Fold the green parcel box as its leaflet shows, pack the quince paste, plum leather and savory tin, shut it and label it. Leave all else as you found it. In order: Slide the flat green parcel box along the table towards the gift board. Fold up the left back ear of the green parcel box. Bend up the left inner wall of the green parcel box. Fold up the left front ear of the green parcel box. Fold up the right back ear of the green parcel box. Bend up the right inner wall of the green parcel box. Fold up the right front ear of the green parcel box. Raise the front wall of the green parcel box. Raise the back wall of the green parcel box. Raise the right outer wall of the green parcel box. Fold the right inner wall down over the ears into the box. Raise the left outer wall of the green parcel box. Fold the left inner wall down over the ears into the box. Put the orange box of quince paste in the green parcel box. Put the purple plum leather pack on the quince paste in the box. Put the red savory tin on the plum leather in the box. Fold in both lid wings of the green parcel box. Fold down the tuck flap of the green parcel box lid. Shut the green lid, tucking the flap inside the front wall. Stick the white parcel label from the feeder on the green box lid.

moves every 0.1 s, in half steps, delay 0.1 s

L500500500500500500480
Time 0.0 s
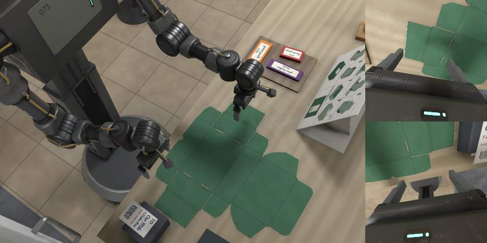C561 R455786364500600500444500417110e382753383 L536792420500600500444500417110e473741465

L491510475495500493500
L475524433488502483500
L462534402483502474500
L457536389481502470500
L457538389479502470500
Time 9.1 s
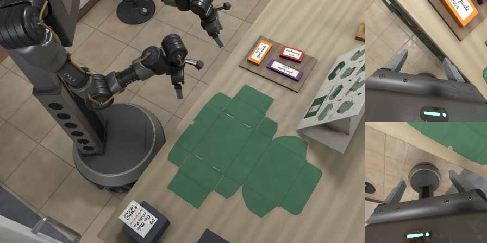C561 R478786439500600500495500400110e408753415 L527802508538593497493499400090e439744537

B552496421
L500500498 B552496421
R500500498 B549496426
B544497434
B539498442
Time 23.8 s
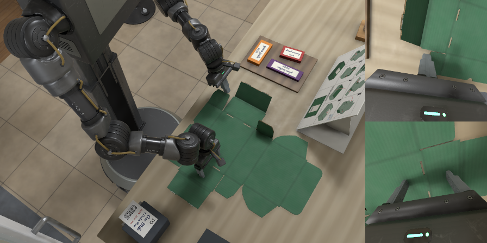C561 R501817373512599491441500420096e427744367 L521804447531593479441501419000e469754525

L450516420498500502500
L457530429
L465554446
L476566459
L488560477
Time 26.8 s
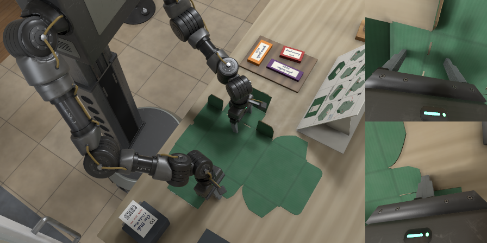C561 R508817342530592477441499420000e423738351 L536817418512599491441500419096e486743483

R510478505
R513464511
R518458518e502498498
R527452531e514498505
R536454544
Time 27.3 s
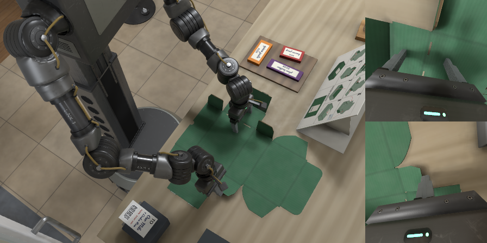C561 R510809344530593476440499420000e423737351 L536817418511599492441500419096e486743483

R548466561
R557486572
R561516575
R556532566
R543556553 L498530504
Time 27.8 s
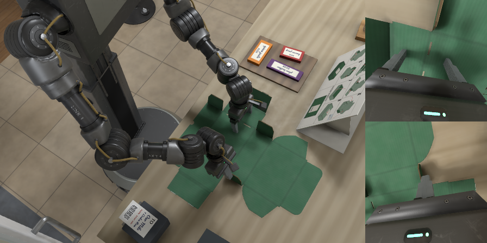C561 R521804359530593477441499419000e434737360 L536817418511599492441500419096e486743483

R531568535
R516560516
R504534500
R485486474502500500500
R466448444e449504449
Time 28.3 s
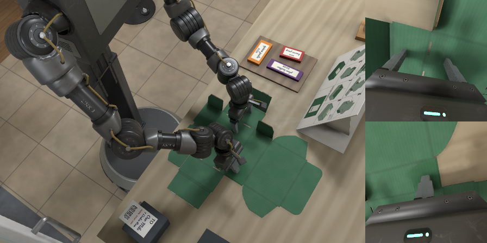C561 R526815365530592477441500419000e438737363 L536817418512599491441500419096e486743483

R446450416
R433476407
R413502423502500502500
R403506444504500504500
R396510459505500507500e411508469
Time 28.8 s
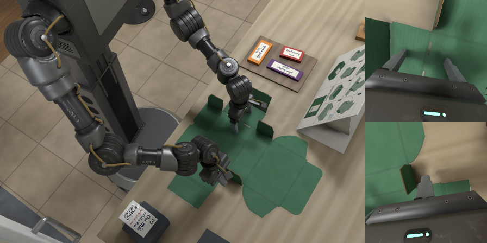C561 R508807348530593478441500419000e418739351 L536817418511599492441500419096e486744483

R396510459503500506500
R396514459503500508500
R395516461505500509500
R405528470505500507500
R414544477505500507500
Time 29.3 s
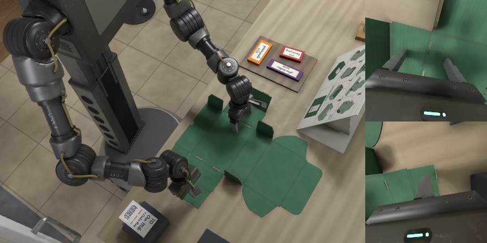C561 R481809339525595482441500419000e396739345 L536817418512599491441500419096e486744483

R449552489503500506500
R484544496
R509528507
R517510514
R504506496500500500510 L504504498
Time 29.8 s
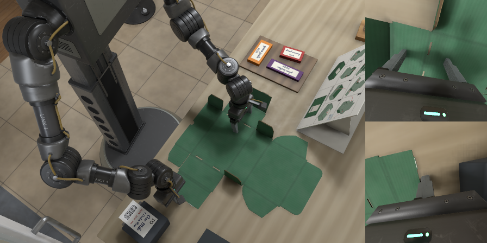C561 R472817338522596483441500419000e392739345 L536817418512599491441500419096e486744483

R502504496500500500505
hold
hold
hold
R504508496 L496518504
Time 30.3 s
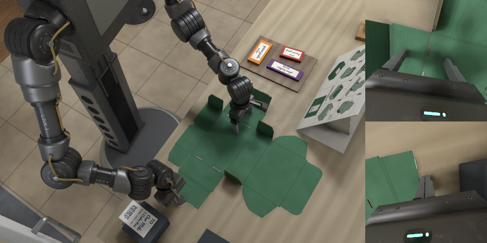C561 R472817337522596483441500419000e391739344 L536817418511599492441500419096e486743483

R508510497 L493530505
R514512503 L493532507
R517512510
R521510512502500500500
R519506514
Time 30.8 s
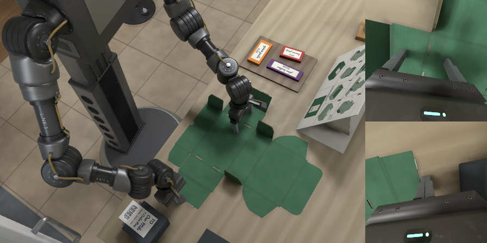C561 R472817338522596482441499419000e393739345 L536817418513599491441500419096e486743483

R515494510
R514480505
R517460512
R522448518
R529444529
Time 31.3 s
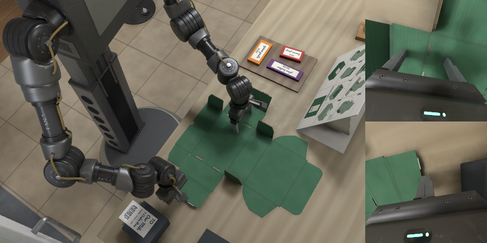C561 R474812339521596483441499419000e395740346 L536817418512599491441500419096e486743483

R536448540
R543464551
R548482557
R555504568
R555518568e541510530
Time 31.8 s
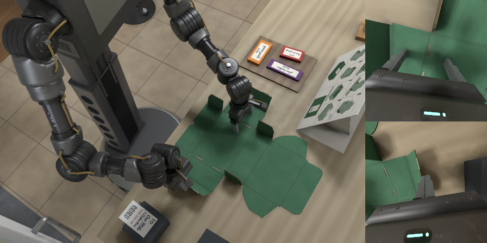C561 R481802350522596483441499419000e405743354 L536817418513599491441500419096e486743483

R552530566e534504520 L493532507
R541534550500500498500
R506508505497500494500
R472474457493500489500
R446470422493500489500
